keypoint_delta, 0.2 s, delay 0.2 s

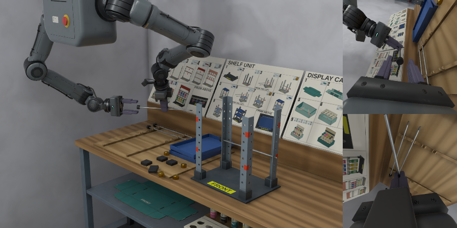R -38 598 2107, 9 93 36, -24 38 -90, 5. L -182 600 2147, 97 0 -25, 1 100 0, 42. Base. Camera 754, 0 28 96, 100 1 0

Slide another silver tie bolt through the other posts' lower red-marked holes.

R500500500498502496500498505 L509500497499460501500540501 B500500500
